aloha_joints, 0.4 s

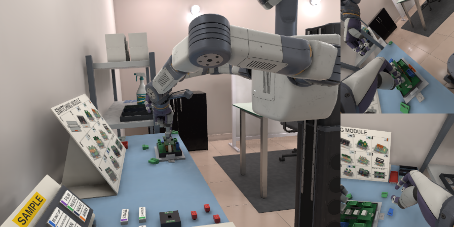R joints 112 84 -115 123 -111 43 -106, 513 -297 165, 14 49 -86, 97 -26 1, 10, tips 15 29 124, 15 65 126, 6 44 75, -10 40 66, -22 39 60. L joints 103 12 -116 91 -48 36 133, 467 -105 93, 1 -2 -100, 21 98 -1, 0, tips 14 -41 124, 17 -51 126, 7 -44 67, -10 -42 60, -22 -40 54. Torso joints 636. Base. Camera 560 860 351, -11 -98 -18, -99 12 -6
[1.800, 0.201, -2.021, 1.582, -0.831, 0.637, 2.314, 0.00, 0.014, -0.041, 0.124, 0.017, -0.051, 0.126, 0.007, -0.044, 0.067, -0.010, -0.042, 0.060, -0.022, -0.040, 0.054, 1.949, 1.465, -2.010, 2.147, -1.943, 0.750, -1.853, 0.11, 0.015, 0.029, 0.124, 0.015, 0.065, 0.126, 0.006, 0.044, 0.075, -0.010, 0.040, 0.066, -0.022, 0.039, 0.060, 0.636, 0.000, 0.000, 0.000]

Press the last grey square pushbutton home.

[1.816, 0.198, -2.014, 1.585, -0.820, 0.657, 2.323, 0.00, 0.016, -0.048, 0.123, 0.019, -0.041, 0.123, 0.007, -0.044, 0.067, -0.011, -0.042, 0.060, -0.021, -0.040, 0.054, 1.952, 1.467, -2.008, 2.150, -1.943, 0.754, -1.852, 0.11, 0.016, 0.029, 0.124, 0.015, 0.065, 0.126, 0.006, 0.043, 0.074, -0.010, 0.040, 0.066, -0.021, 0.040, 0.059, 0.635, 0.000, 0.000, 0.000]
